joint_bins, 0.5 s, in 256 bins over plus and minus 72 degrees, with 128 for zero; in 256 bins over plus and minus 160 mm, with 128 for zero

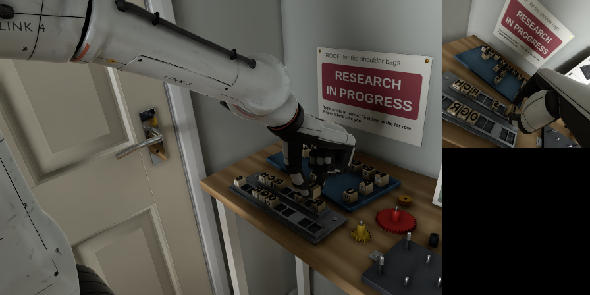R joints 25 -8 130 -22 26 15, 509 -210 78, 1 0 -100, 82 -57 1, 8, tips 21 46 176, 23 86 178, 10 64 89, -14 60 80, -31 59 73. Torso joints 421. Camera -93 -308 494, 80 39 -45, 36 -92 -15

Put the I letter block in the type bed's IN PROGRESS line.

139 116 142 149 124 99 0 128 128 128 128 128 128 128 128 128 128 128 128 128 128 128 128
